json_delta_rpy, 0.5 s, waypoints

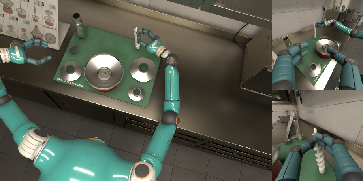R 767 -13 1055, 48 87 -9, 88 -48 0, 0, tips 0 -7 145, 12 2 146, -12 7 147. L 453 334 1175, 59 -72 -35, -77 -63 0, 50, tips 0 34 146, 12 -33 146, -12 -33 146. Base. Camera 84 -125 2090, 33 3 -94, 30 -95 8

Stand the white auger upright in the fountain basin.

{"right": {"position": {"x": -9.3, "y": 3.7, "z": 37.4}, "thumb": {"thumb_x": 0.0, "thumb_y": 9.6, "thumb_z": -4.0}, "index": {"index_x": 0.0, "index_y": -7.0, "index_z": -3.1}, "middle": {"middle_x": 0.0, "middle_y": -8.1, "middle_z": -3.2}}, "left": {"position": {"x": -0.1, "y": 0.0, "z": 0.0}, "thumb": {"thumb_x": 0.0, "thumb_y": 0.1, "thumb_z": 0.0}, "index": {"index_x": 0.0, "index_y": -0.1, "index_z": -0.1}, "middle": {"middle_x": 0.0, "middle_y": 0.7, "middle_z": -0.1}}}
